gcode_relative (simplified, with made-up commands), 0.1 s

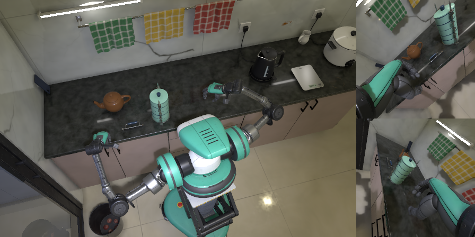R 370 -186 1144, 13 11 -98, 77 62 18, 36, tips 15 21 124, 24 72 125, 6 72 125, -10 40 66, -21 39 59. L 363 453 1092, 7 -6 -100, -93 34 -9, 25, tips 15 -27 124, 24 -67 126, 6 -66 125, -10 -40 66, -22 -39 60. Base. Camera -447 374 2518, 48 -21 -85, -41 -91 -1

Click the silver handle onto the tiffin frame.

T1 G91 G1 X0.0 Y0.0 Z0.0 A0.0 B0.0 C0.0 S36.6
T2 G91 G1 X3.5 Y2.0 Z-6.6 A-0.8 B0.6 C1.0 S24.4
